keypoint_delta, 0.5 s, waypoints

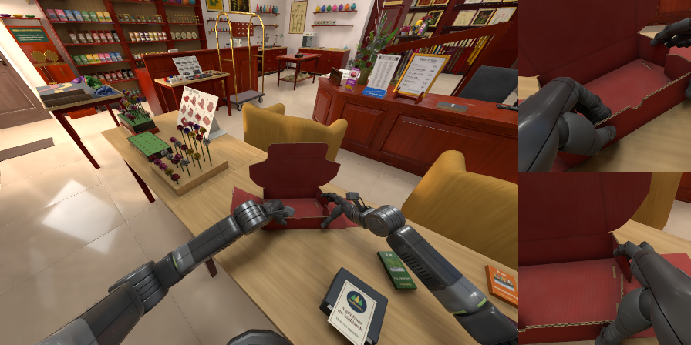R 237 545 413, -64 75 16, 30 5 95, 96, tips -3 1 123, 23 129 108, 3 134 107, -13 131 104, -31 125 83. L 90 543 374, 45 89 -1, -15 7 -99, 0, tips 17 -42 124, 23 -55 126, 4 -52 125, -13 -49 121, -28 -50 109. Base. Head 2 38. Camera 1400, 0 64 77, 100 0 0

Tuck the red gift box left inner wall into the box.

R502506502498496498499501497t500495498i500500499m500500501r500500500l500500501 L499505501499500497499501497t496472485i496522489m500507496r501506498l500499500 B499500500
